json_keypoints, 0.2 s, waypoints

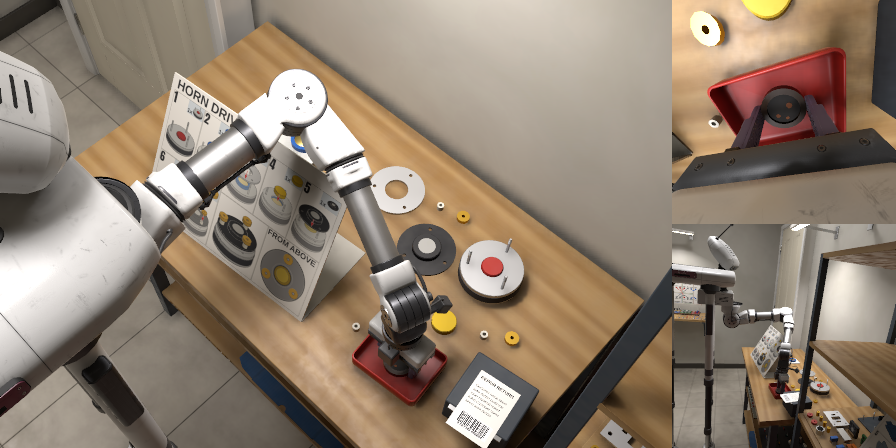R 524 -334 816, 1 0 -100, 4 -100 0, 57. Base. Camera 62 -655 2195, 36 37 -85, 70 -72 -1
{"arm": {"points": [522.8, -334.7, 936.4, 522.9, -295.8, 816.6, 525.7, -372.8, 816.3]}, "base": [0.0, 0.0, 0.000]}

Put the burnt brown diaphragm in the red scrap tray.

{"arm": {"points": [523.0, -334.7, 936.4, 522.8, -290.4, 816.6, 526.0, -378.3, 816.3]}}
